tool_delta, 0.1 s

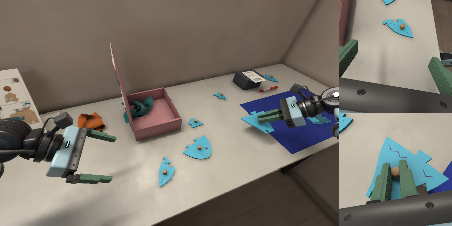R 380 426 383, -68 68 27, 36 0 93, 13. L -170 367 184, 75 64 15, 18 1 -98, 110. Base. Head 0 46. Camera 510, 0 72 70, 100 0 0

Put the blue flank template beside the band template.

R489515490487500512487 L500500500 B500500500
